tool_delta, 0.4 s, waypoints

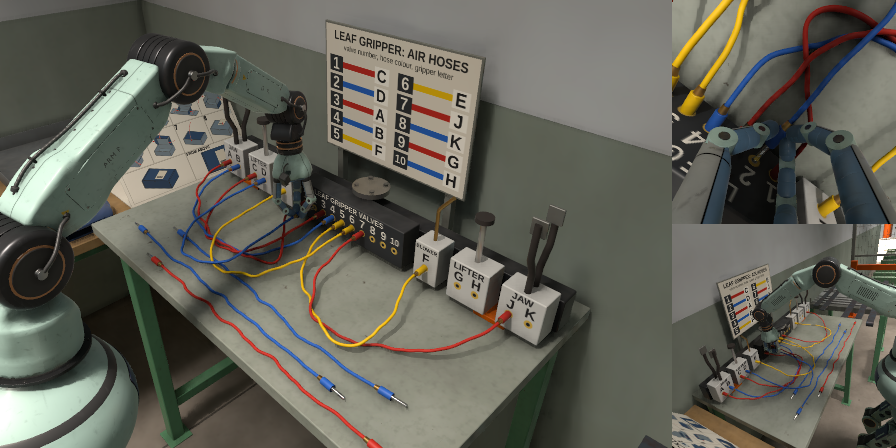R -96 693 1122, 7 99 -15, -81 14 57, 7, tips 0 -15 146, 7 7 143, -5 8 143. Base. Camera 752, 0 54 84, 100 0 0

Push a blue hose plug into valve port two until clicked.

R490498500501500500493t500513493i490491493m508489493 B500500500
